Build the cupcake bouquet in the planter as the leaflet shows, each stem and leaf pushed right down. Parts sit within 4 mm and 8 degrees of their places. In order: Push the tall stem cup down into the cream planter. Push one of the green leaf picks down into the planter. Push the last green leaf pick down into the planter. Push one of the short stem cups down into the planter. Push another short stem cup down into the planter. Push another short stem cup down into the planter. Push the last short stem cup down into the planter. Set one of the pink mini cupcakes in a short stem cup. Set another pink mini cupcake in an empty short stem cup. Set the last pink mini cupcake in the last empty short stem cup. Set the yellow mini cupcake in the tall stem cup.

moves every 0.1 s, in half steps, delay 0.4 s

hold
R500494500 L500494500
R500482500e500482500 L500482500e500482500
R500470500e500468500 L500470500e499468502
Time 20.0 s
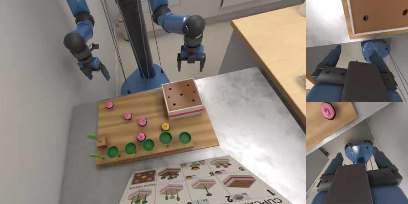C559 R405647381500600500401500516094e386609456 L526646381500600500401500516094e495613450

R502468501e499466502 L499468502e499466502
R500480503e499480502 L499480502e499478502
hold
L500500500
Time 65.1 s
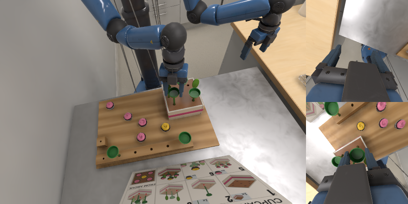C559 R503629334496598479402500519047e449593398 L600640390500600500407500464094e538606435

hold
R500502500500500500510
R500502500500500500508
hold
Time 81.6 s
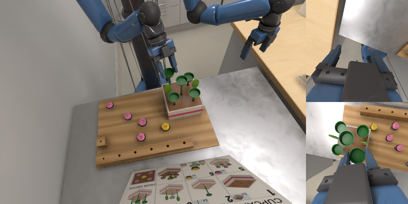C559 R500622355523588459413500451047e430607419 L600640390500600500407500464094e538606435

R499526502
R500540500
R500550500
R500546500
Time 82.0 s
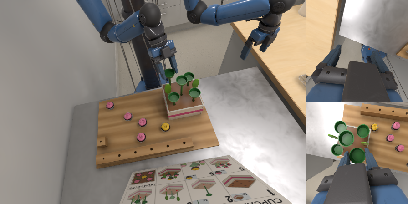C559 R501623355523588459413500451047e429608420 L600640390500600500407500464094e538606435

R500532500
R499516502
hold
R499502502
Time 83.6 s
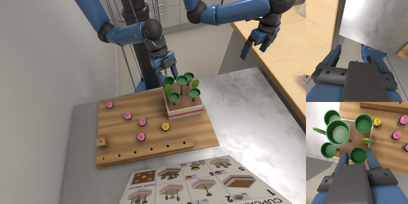C559 R500636355523588459412500452055e425609423 L600640390500600500407500464094e538606435

R430490499506500502500
R409504496507500504505
R401516493507500504500
R403526491507500504500
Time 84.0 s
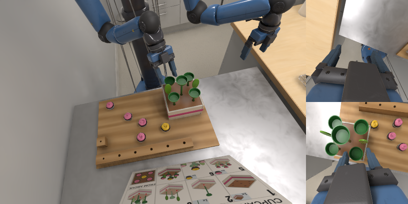C559 R497628355522589459412500452055e426608422 L600640390500600500407500464094e538606435

R404532490506500505500
R407534489506500505500
R408538488506500505500
R408540488506500505500
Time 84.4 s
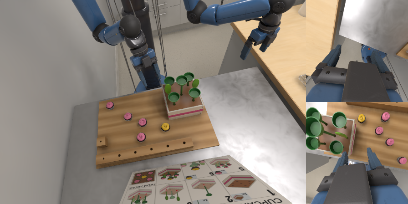C559 R478630354520591464413501451060e417610426 L600640390500600500407500464094e538606435

R407542489506500505500
R407542489507502504500
R410542489506502505500
R410544492506500505500
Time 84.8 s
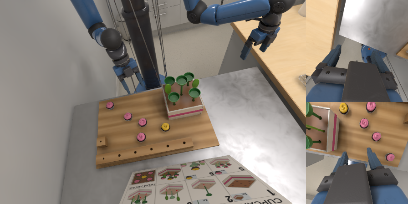C559 R457638351517594469413500451060e409611433 L600640390500600500407500464094e538606435

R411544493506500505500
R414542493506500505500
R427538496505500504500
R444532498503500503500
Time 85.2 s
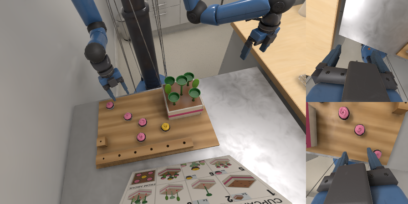C559 R437648349515595474413500451060e407611438 L600640390500600500407500464094e538606435

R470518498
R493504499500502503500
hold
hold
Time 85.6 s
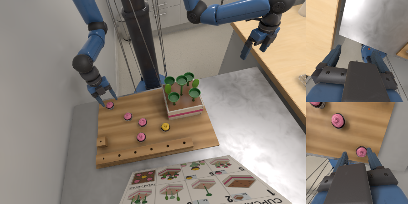C559 R420657348513597478413501451060e408611440 L600640390500600500407500464094e538606435

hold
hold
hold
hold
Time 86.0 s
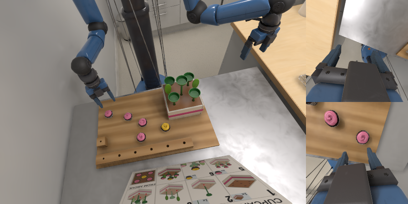C559 R418658348512597479412500452060e408611440 L600640390500600500407500464094e538606435

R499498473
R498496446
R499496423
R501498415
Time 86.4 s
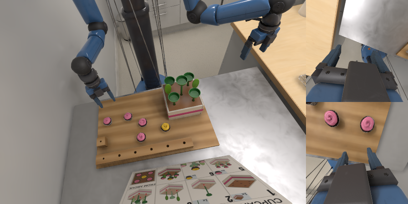C559 R418658348512597479412500452060e408611440 L600640390500600500407500464094e538606435

R501500425
R500502445
R499500470
hold
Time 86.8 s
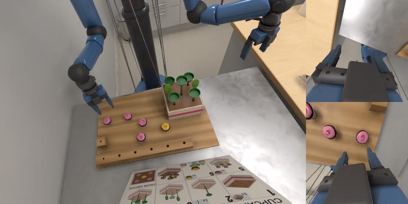C559 R417658335512597479412500452060e408611429 L600640390500600500407500464094e538606435

hold
hold
R500512503
R500524503
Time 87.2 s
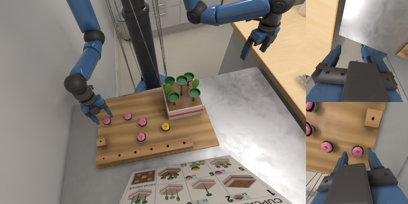C559 R417658325512597479412500452060e409609417 L600640390500600500407500464094e538606435

R499530502501498498500
R499530502
R500524500500500500500
R500518500499500502482
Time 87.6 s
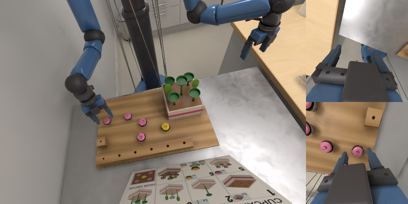C559 R417660325511597479412500452060e409609417 L600640390500600500407500464094e538606435

hold
R499502502500500500500
hold
hold
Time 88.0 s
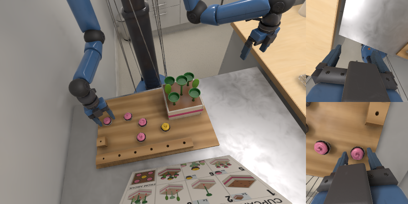C559 R417666325512597479413500451060e409610417 L600640390500600500407500464094e538606435

hold
hold
hold
R500498500
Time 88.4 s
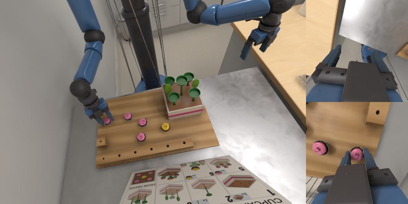C559 R417667325512597479413500451042e409610418 L600640390500600500407500464094e538606435

R500486500
R500470500
R500456500
R500448500
R500452500
R500464500
R500480500
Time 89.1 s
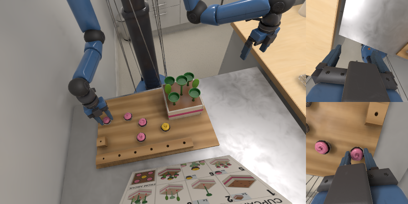C559 R417663325512597479413500451042e409610418 L600640390500600500407500464094e538606435

hold
hold
hold
R522478505
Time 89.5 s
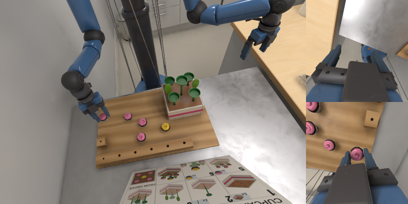C559 R417653325512597479413500451042e409609417 L600640390500600500407500464094e538606435

R545458509
R570456507
R588462504
R598468499
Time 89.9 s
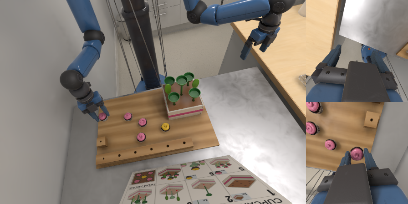C559 R417653325512597479413500451042e409609416 L600640390500600500407500464094e538606435

R599474492
R600478490
R598478489
R598478486
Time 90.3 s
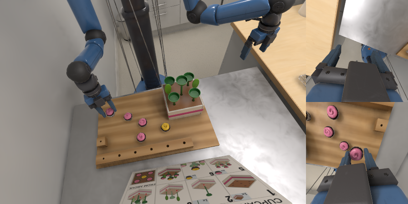C559 R432644327512597479413500451042e412609415 L600640390500600500407500464094e538606435

R598478486
R597480485
R598480483
R599480485
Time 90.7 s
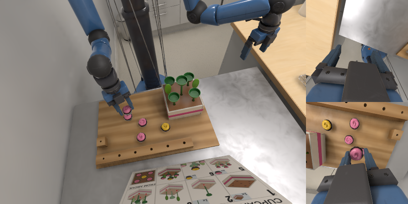C559 R454639325511597479413499451042e419606408 L600640390500600500407500464094e538606435

R598480486
R597480488
R599478492
R599478497
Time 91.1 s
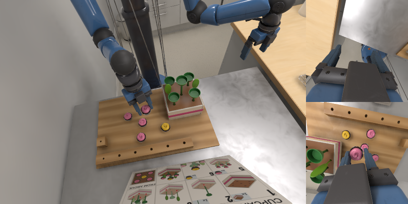C559 R475634321511597479413500451042e430601399 L600640390500600500407500464094e538606435

R598478502
R594478516
R585480535
R561486562
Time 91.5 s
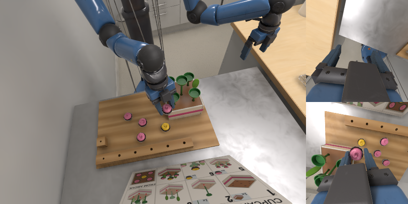C559 R497630318511597479413500451042e443593391 L600640390500600500407500464094e538606435

R536490578
R522498571
R514504551
R506514526
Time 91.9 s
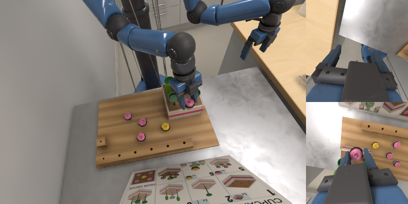C559 R518626322511597479413500451042e455584389 L600640390500600500407500464094e538606435

R502520507
R500524500
R500524500
R500518500
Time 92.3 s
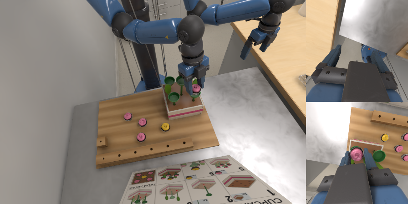C559 R524625337512597479413500451042e456587397 L600640390500600500407500464094e538606435

R499510502
R499504502
hold
hold
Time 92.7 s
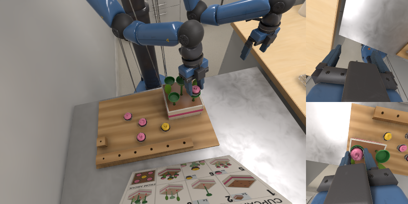C559 R525630337512597479413500451042e456589398 L600640390500600500407500464094e538606435

R501500498500502500510
hold
hold
R499498502
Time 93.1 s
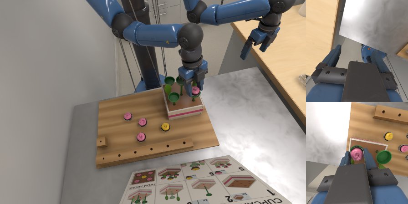C559 R524632338512597479413500451042e455589398 L600640390500600500407500464094e538606435

R499494502
R500476500
R497456497
R481452489500506500500
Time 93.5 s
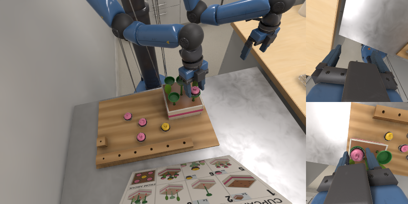C559 R525632337511597479412500452052e456589398 L600640390500600500407500464094e538606435

R460464479500512500507
R432482472498518499500
R411498466497522500500
R401510469499524502500
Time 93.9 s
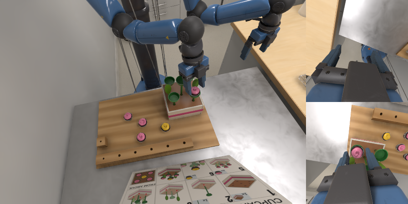C559 R524625337512597479412500452052e456588397 L600640390500600500407500464094e538606435

R400520476499524502500
R402528486497522500500
R403534491497522500500
R405540495498522499500
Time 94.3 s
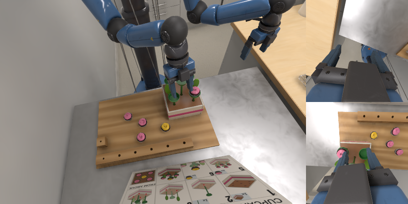C559 R508622330509597476406500465059e450592396 L600640390500600500407500464094e538606435

R408544498500522500500
R411548500499522502500
R412552505497522500500
R413558507497522500500
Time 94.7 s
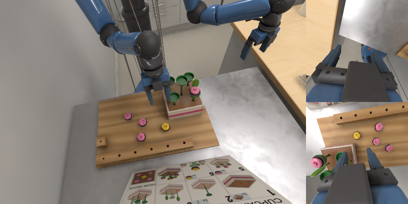C559 R486629327505596474402500482059e438599400 L600640390500600500407500464094e538606435

R415560507499522502500
R420562508499522502500
R423562508497520500500
R435554505497516500500
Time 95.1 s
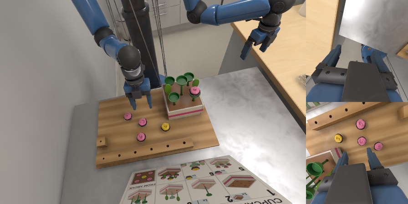C559 R467640328500596472400500499059e426605408 L600640390500600500407500464094e538606435

R452540501500512500500
R474520499500508500500
R492506501
hold
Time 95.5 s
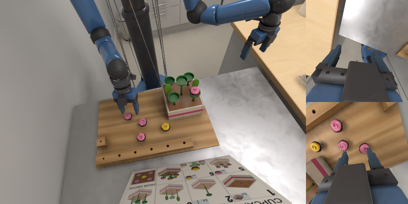C559 R449654329496596471401500515059e418609416 L600640390500600500407500464094e538606435

hold
R500510500
R499522502
R499528502500498500500
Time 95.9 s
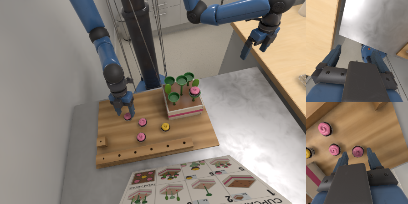C559 R444658329494596471402500519059e415609419 L600640390500600500407500464094e538606435

R500530500
R498524499
R498516499500500500483
R500508500
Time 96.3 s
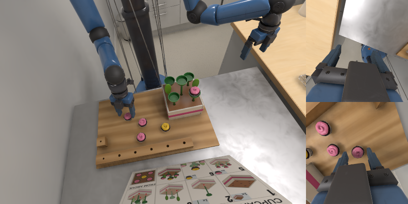C559 R444661330494596471402500519059e415610419 L600640390500600500407500464094e538606435

R502502501
hold
hold
hold
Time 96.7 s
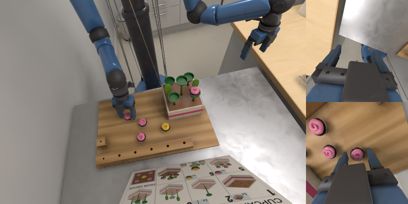C559 R444666329495596471402500518059e415610419 L600640390500600500407500464094e538606435

hold
hold
R500498500
R500486500
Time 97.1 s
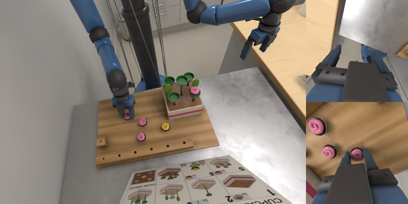C559 R444666329495596471402500518042e415610419 L600640390500600500407500464094e538606435

R500470500
R500456500
R499448502
R500452500
R500464500
R500480500
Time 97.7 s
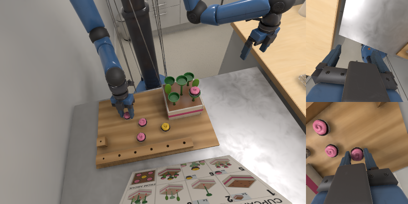C559 R444662329495596471402500518042e415610419 L600640390500600500407500464094e538606435

hold
hold
hold
R519476503
